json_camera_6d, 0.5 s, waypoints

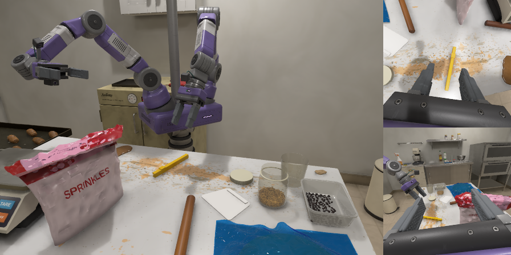R -378 -167 791, 89 20 -40, -44 19 -88, 94. L -33 -17 865, -32 94 -14, -80 -19 57, 52. Camera 457, -3 -93 -36
{"right": {"position": [-0.378, -0.167, 0.791], "rotation": [0.102, -0.960, -0.260, -0.437, 0.191, -0.879], "gripper": 0.094}, "left": {"position": [-0.033, -0.017, 0.865], "rotation": [-0.503, -0.293, -0.813, -0.802, -0.192, 0.565], "gripper": 0.052}}

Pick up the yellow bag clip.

{"right": {"position": [-0.378, -0.167, 0.791], "rotation": [0.102, -0.960, -0.259, -0.437, 0.191, -0.879], "gripper": 0.094}, "left": {"position": [-0.066, 0.060, 0.886], "rotation": [-0.573, -0.160, -0.804, -0.776, -0.209, 0.595], "gripper": 0.052}}
